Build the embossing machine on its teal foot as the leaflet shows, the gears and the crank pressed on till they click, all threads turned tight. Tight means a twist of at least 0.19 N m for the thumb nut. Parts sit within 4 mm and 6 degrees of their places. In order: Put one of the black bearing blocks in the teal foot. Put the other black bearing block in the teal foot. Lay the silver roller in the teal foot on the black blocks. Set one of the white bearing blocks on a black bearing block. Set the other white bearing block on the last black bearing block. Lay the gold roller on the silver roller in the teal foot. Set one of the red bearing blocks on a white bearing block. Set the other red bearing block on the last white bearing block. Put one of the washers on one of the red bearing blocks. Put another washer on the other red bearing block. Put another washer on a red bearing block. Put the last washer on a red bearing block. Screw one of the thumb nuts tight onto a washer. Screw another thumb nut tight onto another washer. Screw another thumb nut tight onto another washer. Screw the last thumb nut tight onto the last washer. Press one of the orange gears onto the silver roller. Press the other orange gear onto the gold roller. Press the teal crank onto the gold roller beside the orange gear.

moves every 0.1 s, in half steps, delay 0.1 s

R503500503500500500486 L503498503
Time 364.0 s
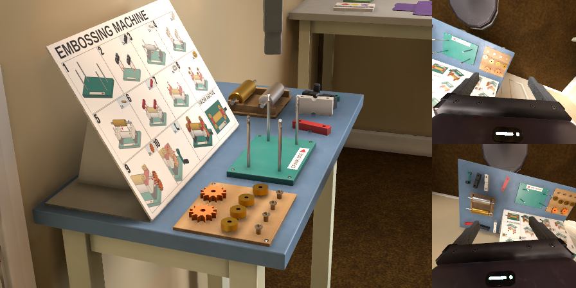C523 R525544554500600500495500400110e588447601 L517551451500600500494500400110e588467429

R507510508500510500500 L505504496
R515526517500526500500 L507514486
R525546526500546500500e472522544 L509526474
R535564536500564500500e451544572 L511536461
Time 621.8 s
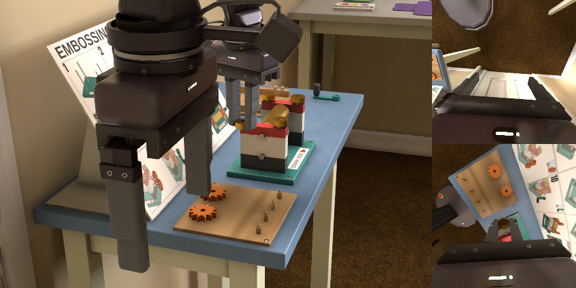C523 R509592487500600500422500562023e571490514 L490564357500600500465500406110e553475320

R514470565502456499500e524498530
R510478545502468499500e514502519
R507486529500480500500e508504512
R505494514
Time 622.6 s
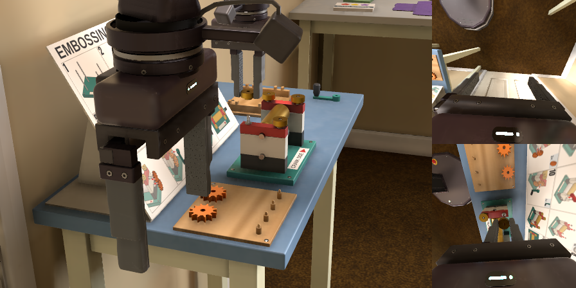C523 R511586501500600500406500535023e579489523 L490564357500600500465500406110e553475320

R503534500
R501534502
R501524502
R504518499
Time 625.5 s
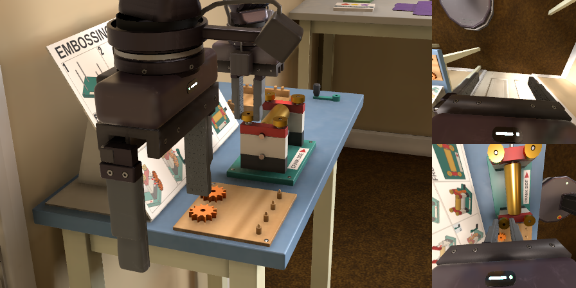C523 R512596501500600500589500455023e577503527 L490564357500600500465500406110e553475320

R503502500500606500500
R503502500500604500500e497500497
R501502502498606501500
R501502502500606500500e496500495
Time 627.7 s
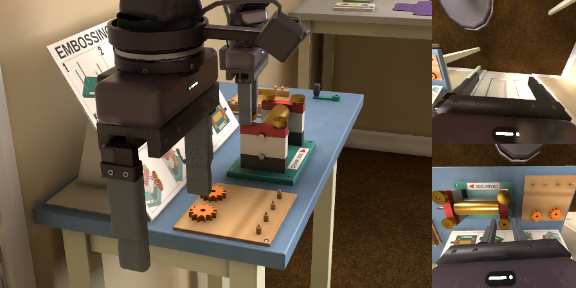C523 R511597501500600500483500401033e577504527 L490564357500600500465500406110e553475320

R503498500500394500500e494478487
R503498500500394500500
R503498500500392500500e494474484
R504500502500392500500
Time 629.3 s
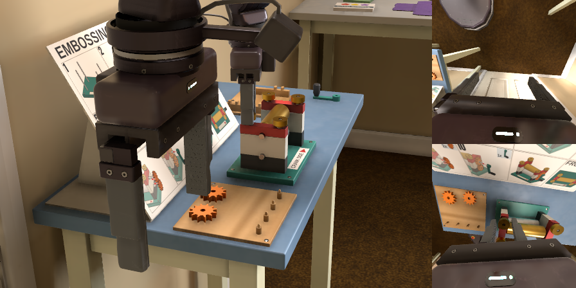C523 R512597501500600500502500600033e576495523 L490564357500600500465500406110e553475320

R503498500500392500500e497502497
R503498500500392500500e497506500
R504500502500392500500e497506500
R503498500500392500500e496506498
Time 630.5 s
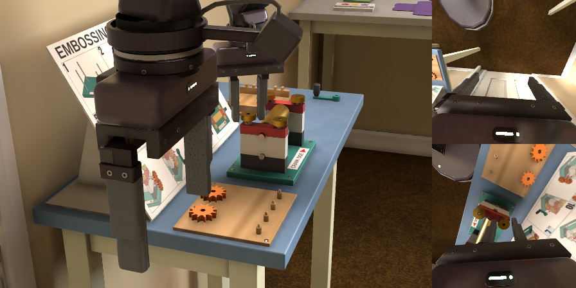C523 R511596501500600500401500483033e576493522 L490564357500600500465500406110e553475320

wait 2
R501500502
hold
R503500500
R503500500498508501500
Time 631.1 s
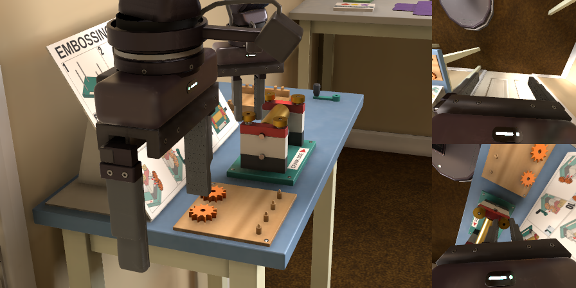C523 R511596501500600500401500483023e576493522 L490564357500600500465500406110e553475320

R503500500498544501492
R503500500500582500500
R503500500500600500500
R503500500498602501500
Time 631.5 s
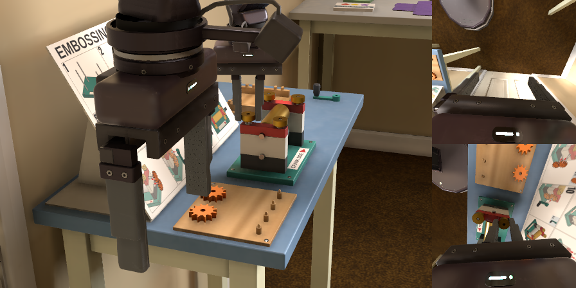C523 R511596501500600500401500515023e576495523 L490564357500600500465500406110e553475320

R503500500498602501500
R503500500500602500500
R501500502500602500500
R501500502498604501500e498514501
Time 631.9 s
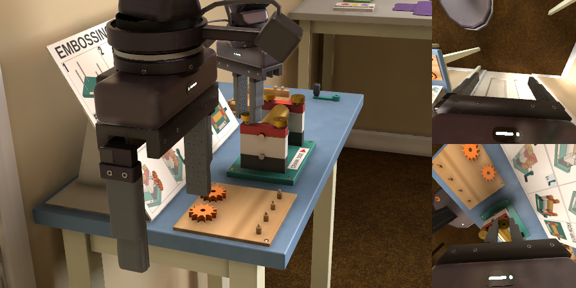C523 R512596501500600500441500581023e577501526 L490564357500600500465500406110e553475320

R501500502500602500500
R501500502500602500500e497500497
R501500502500602500500
R501500502500602500500e496500495
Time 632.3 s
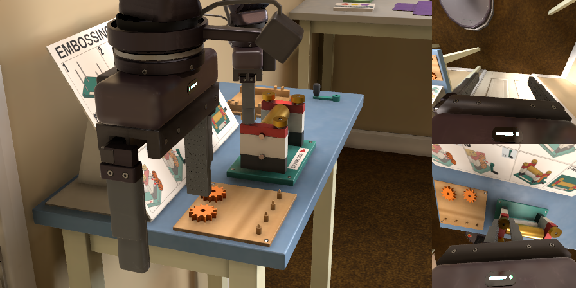C523 R512596501500600500516500599023e577503526 L490564357500600500465500406110e553475320

R501500502501602502500e496498495
R501500502501602502500e496500495
R501500502500604500500e497502497
R503500503500602500500e496500495
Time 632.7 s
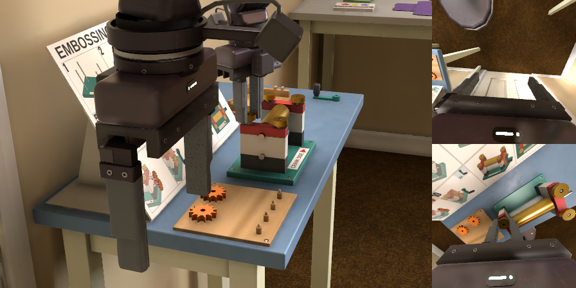C523 R512596501500600500581500559023e577503526 L490564357500600500465500406110e553474320

R503500503501602502500e499500498
R503500503500602500500
R503500503500602500500e497502497
R503500503500604500500
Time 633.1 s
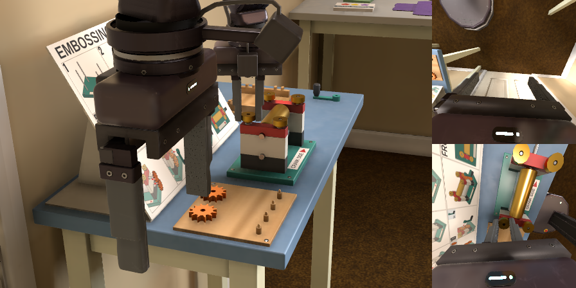C523 R511597500500600500599500485023e577504527 L490564356500600500465500406110e553475320

R503500503500602500500e495498494
R503500503500602500500
R504500502500602500500e495498494
R504500502500602500500
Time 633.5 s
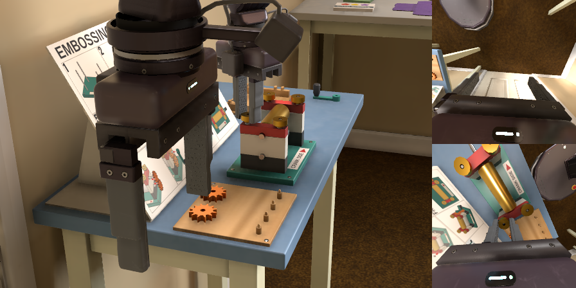C523 R511597501500600500559500419023e577504527 L490564357500600500465500406110e553475320

R504500502500602500500e495498494
R504500502500602500500
R504500502500602500500
R504500502500598500500e496512498
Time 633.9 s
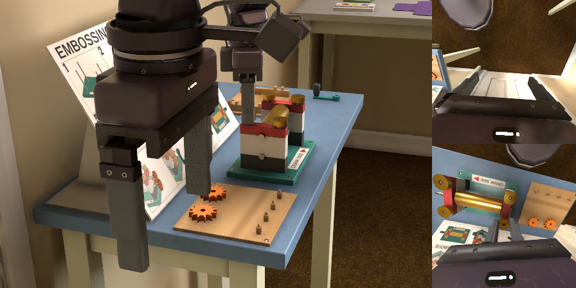C523 R511597501500600500485500401023e577504527 L490564357500600500465500406110e553475320

R504500502500576500500e493496492
R503500500500548500500
R503500500500522500500
hold
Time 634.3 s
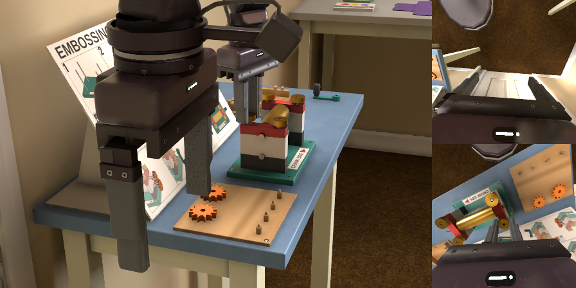C523 R511597501500600500434500425023e577505527 L490564357500600500465500406110e553474320

hold
R503500500500500500510
hold
hold
hold
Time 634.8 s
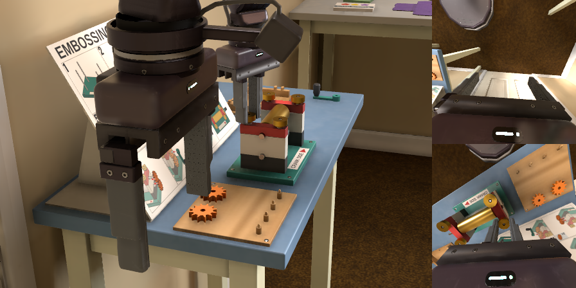C523 R511597501500600500432500427024e577505527 L490564357500600500465500406110e553474320

hold
hold
R504498502500492500500
R504498502500454500500
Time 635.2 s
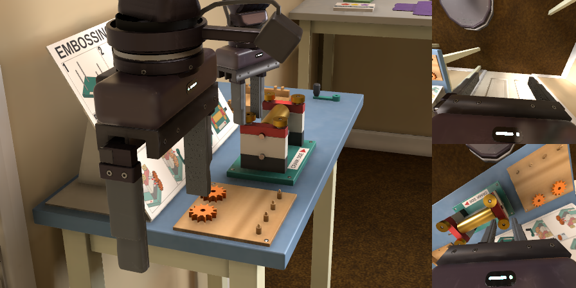C523 R511597501500600500432500426033e577505527 L490564357500600500465500406110e553474320

R503498500500414500500e492484488
R501498502500396500500
R501498502500394500500e494478487
R503498500500392500500
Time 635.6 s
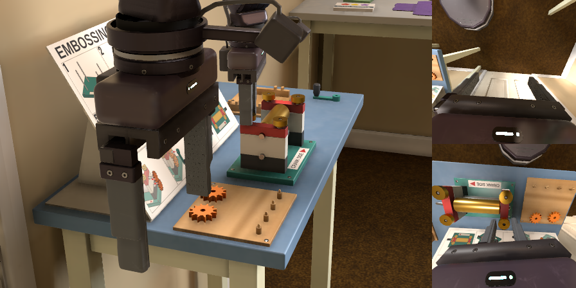C523 R511597501500600500490500400033e577502526 L490564357500600500465500406110e553475320

R504498502500392500500e494474484
R504500502500394500500
R503498500500394500500
R503498500500392500500e495498494
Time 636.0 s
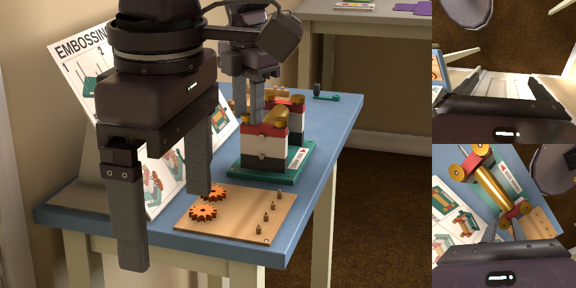C523 R512597501500600500566500425033e576496523 L490564357500600500465500406110e553475320

R501498502500392500500e497506500
R503500503500394500500e496508498
R504500502500392500500
R503500500500392500500e497502497
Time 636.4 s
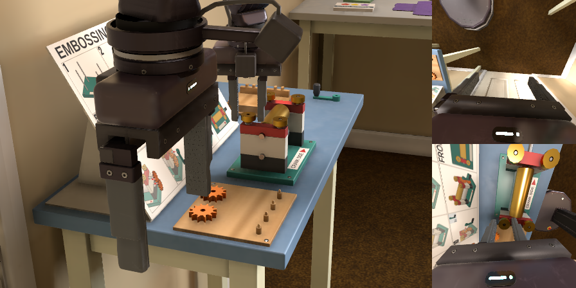C523 R511597501500600500600500498033e576496523 L490564357500600500465500406110e553474320

R503498500498392501500
R504498502500392500500e497502497
R501498502500394500500e495508497
R501500502500394500500
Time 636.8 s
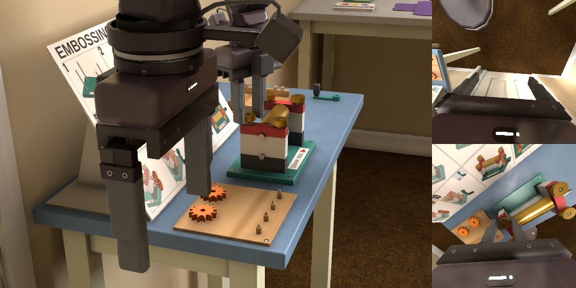C523 R512597501500600500569500572033e576495523 L490564357500600500465500406110e553475320

R504500502500392500500e497500497
R503498500500392500500e497508500
R503498500500392500500e497502497
R503498500500392500500e497502497
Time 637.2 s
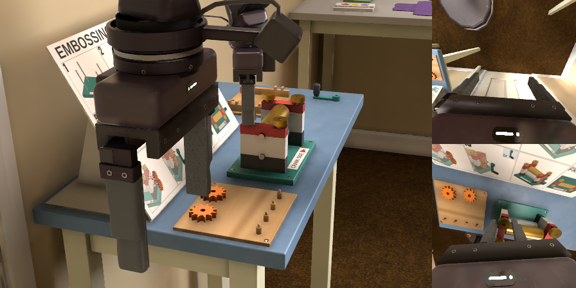C523 R511597501500600500494500600033e576495523 L490564357500600500465500406110e553475320

R503498500500392500500
R503500503498394501500e497500497
R503498500500392500500e498508501
R504500502500392500500e496508498
